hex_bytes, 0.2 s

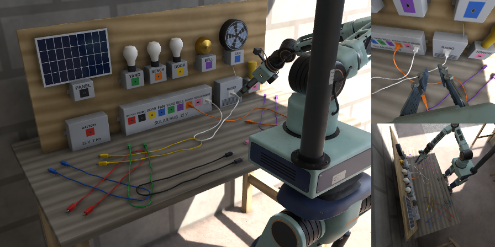R 227 563 1506, -48 72 51, 58 -18 80, 32. Base. Camera 684, -1 43 90, 100 3 0

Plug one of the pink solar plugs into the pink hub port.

79A72877F85791C69AC4A800800800
